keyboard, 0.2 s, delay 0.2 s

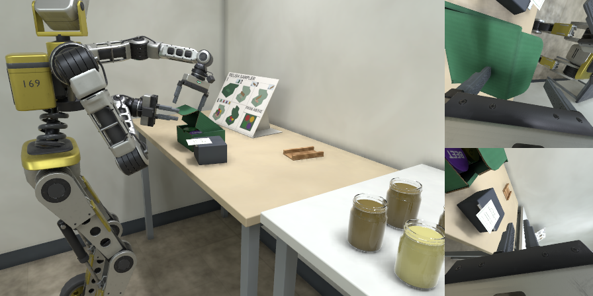R -174 267 1173, 98 18 3, 18 -98 1, 20. L -149 271 1363, -36 91 -20, -80 -41 -44, 110. Base. Camera 1250, 0 32 95, 100 0 0

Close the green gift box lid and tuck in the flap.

L> d2 f1 w1 x9
